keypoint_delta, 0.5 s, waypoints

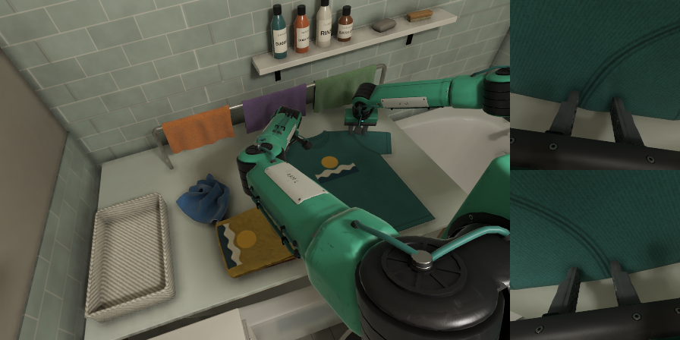R 300 803 876, 5 96 26, -98 0 18, 38. L -8 804 787, -17 97 19, -73 0 -69, 39. Base. Camera 820, -10 74 67, 99 13 0

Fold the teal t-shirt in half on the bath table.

R493504503487501502511501498 L505503505509501509490501492 B500500500
